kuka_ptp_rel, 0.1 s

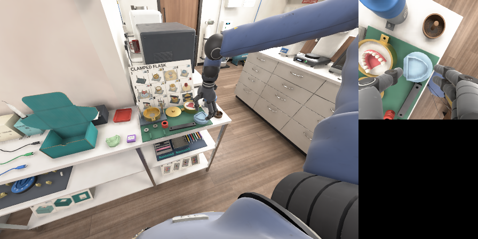R joints 128 51 -129 125 -70 14 -44, 623 -320 73, 0 0 -100, -92 -38 0, 74, tips 0 -49 176, 15 47 178, -15 47 178. Torso joints 600. Camera 134 -29 559, 68 -19 -71, -28 -96 0

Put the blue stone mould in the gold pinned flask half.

PTP_REL {A1 -0.60, A2 -0.27, A3 -0.08, A4 0.04, A5 0.00, A6 -0.51, A7 0.71}
GRIP(74.1)
